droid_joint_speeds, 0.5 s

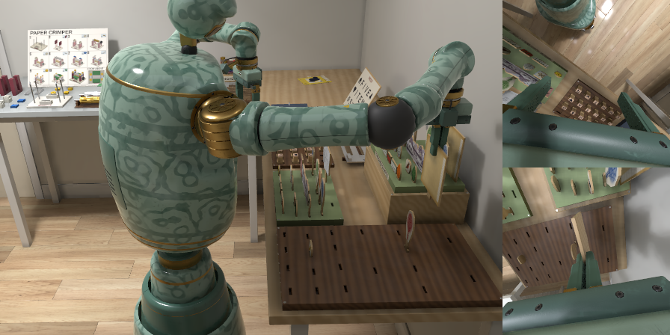R joints 109 48 -91 79 -126 122 -77, 558 -334 249, 0 0 -100, 91 -42 1, 3. L joints 113 61 -90 141 -113 113 -137, 320 222 220, 0 0 -100, 0 100 0, 110. Torso joints 308. Base. Camera -249 -1078 748, 36 81 -47, 91 -42 -2

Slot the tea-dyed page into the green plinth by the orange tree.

[-0.12, 0.05, 0.19, 0.79, 0.04, 0.01, 0.75, 1.00, 0.00, 0.00, 0.00, 0.00, 0.00, 0.00, 0.00, 0.00, 0.000, 0.000, 0.000, 0.000]
